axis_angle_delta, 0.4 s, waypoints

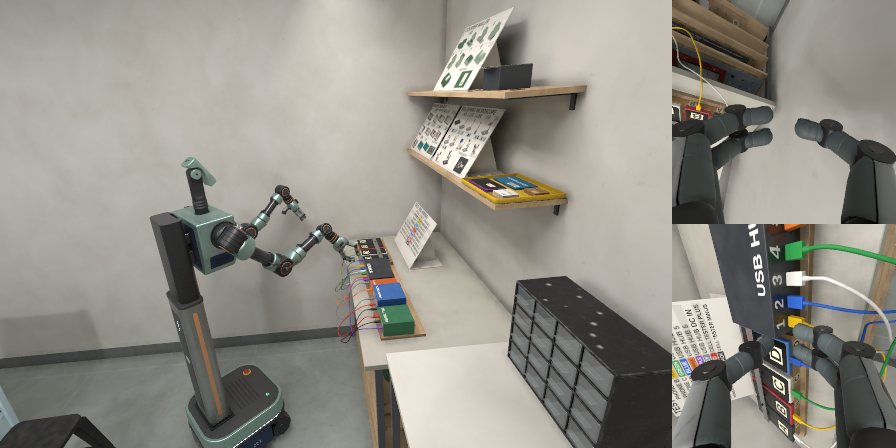R 731 -280 933, 52 -42 -74, -58 47 -67, 18, tips 0 -19 145, 12 17 146, -12 17 147. L 723 182 1063, 49 -1 -87, 16 98 8, 19, tips 0 18 130, 12 -17 131, -12 -18 131. Base. Camera -473 -1564 1800, 60 71 -35, 74 -67 -8

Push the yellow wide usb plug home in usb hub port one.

right position: -4.5 -0.7 5.6; rotation: 0.76 0.08 -0.64 0.8; gripper: 5.0; thumb: 0.0 -1.5 0.0; index: 0.0 1.6 0.0; middle: 0.0 1.6 0.0
left position: -0.1 0.1 0.0; rotation: 0.61 0.51 0.60 0.3; gripper: 1.9; thumb: 0.0 0.1 0.1; index: 0.0 0.0 0.0; middle: 0.0 0.0 0.0
base: 0.0 0.0 0.0
